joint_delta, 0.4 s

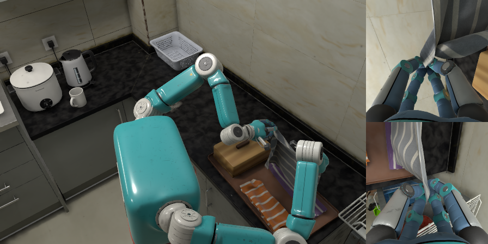R joints 74 42 -26 96 64 -101 78, 580 -179 287, 49 24 -84, 81 -48 33, 0, tips 0 -3 123, 7 0 125, 0 8 128, -5 0 127. L joints 125 31 -100 114 -128 95 -15, 521 51 289, 92 20 -34, -12 -69 -72, 2, tips 0 8 125, 7 0 124, 0 -7 125, -6 0 127. Torso joints 331. Base. Camera -28 -786 1259, 15 71 -69, 96 -27 -7

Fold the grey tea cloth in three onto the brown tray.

R501500500500500500499500t500533467i456500446m500447437r553500438 L500500500500500500500498t500493497i494500497m500508496r509500496 B500500500
